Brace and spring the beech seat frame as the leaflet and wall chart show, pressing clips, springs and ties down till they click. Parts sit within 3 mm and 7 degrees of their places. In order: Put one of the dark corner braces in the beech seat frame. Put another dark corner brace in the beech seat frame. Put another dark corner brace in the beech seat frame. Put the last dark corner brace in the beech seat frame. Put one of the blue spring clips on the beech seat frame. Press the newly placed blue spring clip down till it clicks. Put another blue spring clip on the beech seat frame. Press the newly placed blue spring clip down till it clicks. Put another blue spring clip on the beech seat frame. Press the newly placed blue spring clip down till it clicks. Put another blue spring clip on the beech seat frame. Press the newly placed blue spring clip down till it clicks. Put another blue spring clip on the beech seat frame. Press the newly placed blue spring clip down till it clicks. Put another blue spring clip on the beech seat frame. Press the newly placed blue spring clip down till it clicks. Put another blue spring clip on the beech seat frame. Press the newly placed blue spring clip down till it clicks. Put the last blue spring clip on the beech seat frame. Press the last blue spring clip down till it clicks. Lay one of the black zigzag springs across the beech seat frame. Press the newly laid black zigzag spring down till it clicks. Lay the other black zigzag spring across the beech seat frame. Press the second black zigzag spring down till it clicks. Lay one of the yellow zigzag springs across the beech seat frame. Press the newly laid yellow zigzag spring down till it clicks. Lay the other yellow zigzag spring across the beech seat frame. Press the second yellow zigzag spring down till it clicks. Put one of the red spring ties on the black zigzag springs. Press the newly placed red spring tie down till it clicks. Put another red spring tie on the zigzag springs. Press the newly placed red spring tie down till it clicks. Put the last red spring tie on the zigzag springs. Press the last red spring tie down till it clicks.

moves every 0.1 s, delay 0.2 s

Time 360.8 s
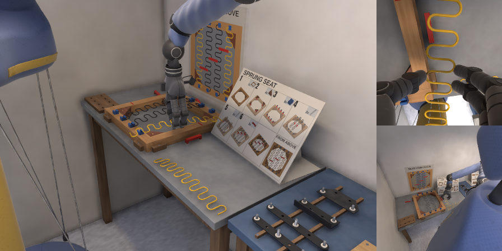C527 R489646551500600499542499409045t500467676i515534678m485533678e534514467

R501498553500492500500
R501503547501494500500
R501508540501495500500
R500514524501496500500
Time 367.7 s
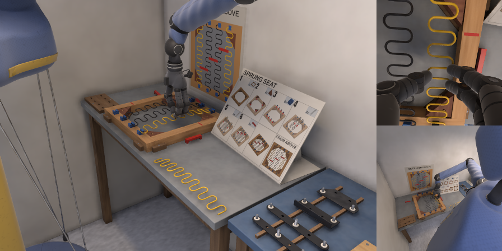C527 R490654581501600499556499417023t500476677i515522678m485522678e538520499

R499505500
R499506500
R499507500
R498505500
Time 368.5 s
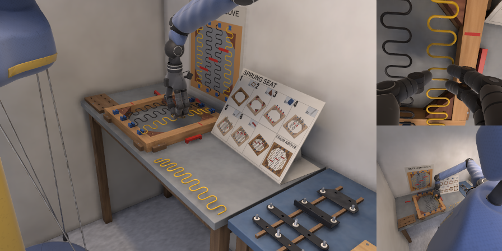C527 R490654581500600499556499417024t500476677i515522678m485522678e538520499

hold
hold
R498488499t500496500i500504500m500504500
R499479496500502500500t500488500i500513500m500512500
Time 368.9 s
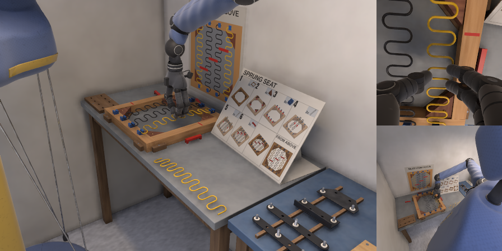C527 R490654581500600499556499417023t500476677i515522679m485522678e538520499

R500477485500507500500t500485500i500516500m500515500
R501482472500513500500
R503489457500521500500e497492451
R505496445500527500500e493493439
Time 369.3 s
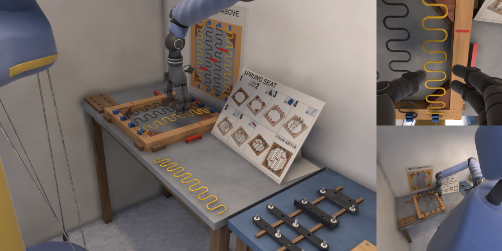C527 R490646575500600499547499412051t500463677i515536679m485536678e538516489

R506499438500530500500e488494431
R506500436499531500500
R505500437499531500500
R505499437500531500500
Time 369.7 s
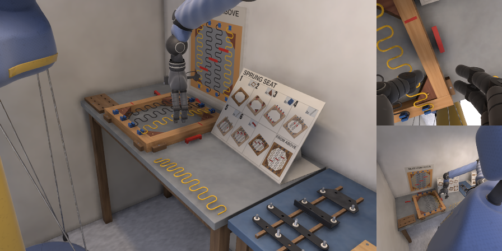C527 R493645549500600499505499400055t500461677i515538679m485538678e533513462

R506499437500532500500
R505499437500531501500
R506499437499531501500
R505500437499531500500
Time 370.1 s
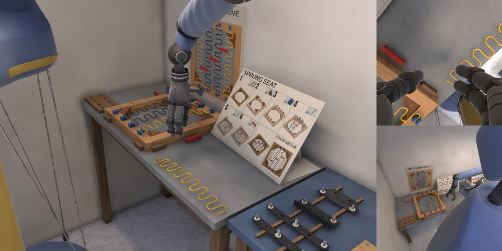C527 R495645522499600500459500409055t500461677i515538679m485538678e520510429

R505504442500529500500
R504511448500525500500
R503522462499518500500e478496475
R502530478499511500500e495505493
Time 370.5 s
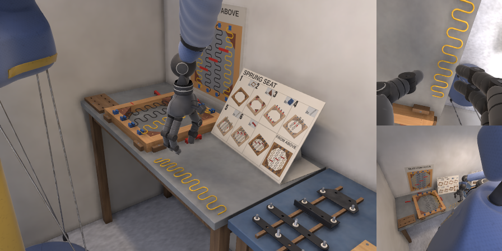C527 R498647499499600500427499432055t500461677i515538679m485538678e506504410

R501528491500505500500
R499522497
R499512499
R499502500500500499500
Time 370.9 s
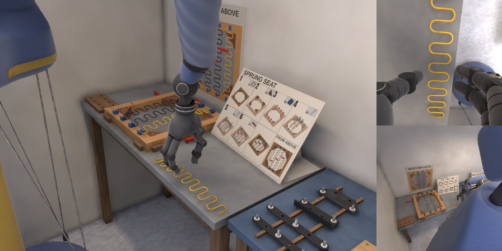C527 R498660490498600499418498443055t500461677i515538679m485538678e503505406

R498498500
hold
hold
hold
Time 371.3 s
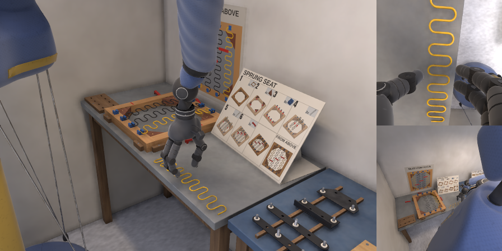C527 R498661490499600499418499443055t500461677i515538679m485538678e504505407

hold
R499499501
hold
hold
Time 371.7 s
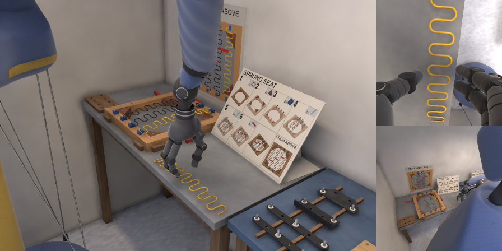C527 R499661490499600499418499443055t500461677i515538679m485538678e504505407

hold
R498505499
R498511499500501500500
R499513500
R499512500
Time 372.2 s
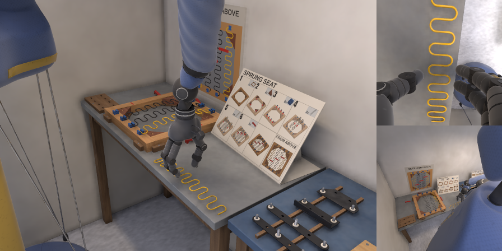C527 R498662490499600499418499443055t500461677i515538679m485538678e505505408

R499510500
R499509500e507500508
R499505500e505499506
Re502499502
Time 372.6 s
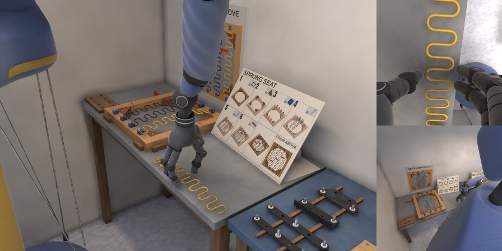C527 R498668490499600499417498444055t500461677i515538679m485538678e509506413

hold
hold
hold
hold
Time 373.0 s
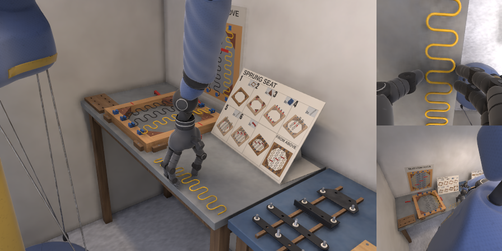C527 R499669490499600499417499444055t500461677i515538679m485538678e509506413

Rt500505500i500494500m500495500
hold
Rt500505500i500494500m500495500
Rt500502500i500498500m500495500
Rt500504499i500496499m500497499
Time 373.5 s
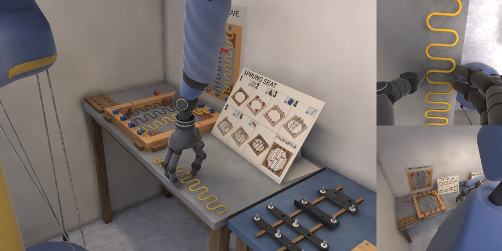C527 R499669490499600499417499444048t500464677i515535679m485535678e509506413

Rt500508498i500494498m500495499
Rt500511497i500491497m500493498
Ri500492498
Rt500511497i500492498m500492498
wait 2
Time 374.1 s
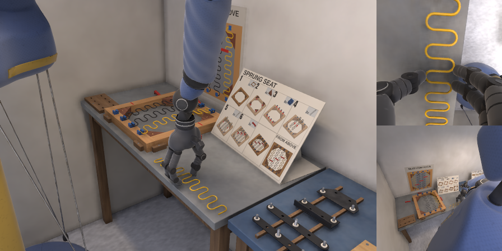C527 R499669490499600499417499444045t500466676i515533678m485533678e509506413

hold
hold
R498498499
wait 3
R499489500
R499478500
R497465502500499500500
